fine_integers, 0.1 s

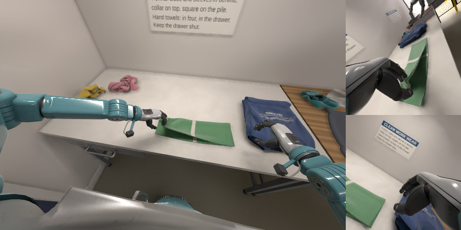R 430 -286 982, 47 22 -86, 88 -1 48, 32, tips 15 23 124, 21 71 125, 4 71 125. L 454 142 910, 13 -17 -98, -60 77 -21, 33, tips 15 -23 124, 22 -71 125, 4 -70 126. Base. Head 10 50. Camera 132 14 1394, 63 11 -77, 18 -98 0
43048,-28580,98209,19745,20619,7452,3233,1523,2324,12435,2131,7061,12512,425,7052,12523,45370,14207,91019,-9845,28935,-3125,3254,1514,-2302,12434,2187,-7079,12523,415,-7033,12561,0,0,0,1760,8726

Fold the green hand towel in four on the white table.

43106,-29058,98797,19842,20825,7377,3216,1542,2332,12437,2134,7041,12508,412,7039,12478,46511,14873,90904,-8261,29718,-2498,3190,1503,-2315,12432,2170,-6957,12505,429,-7075,12502,-1,-3,0,1754,8727
